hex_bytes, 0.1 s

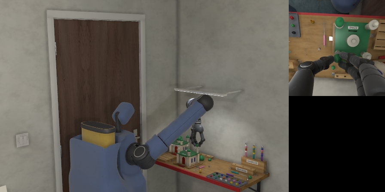R 432 874 2906, 1 100 0, -67 1 74, 12, tips 0 -19 176, 15 17 177, -15 15 177. Base. Camera 1049, 0 16 99, 100 1 0

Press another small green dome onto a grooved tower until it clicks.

8038058167F67F8800FFF8008267E08007D97ED8007E07ED800800800
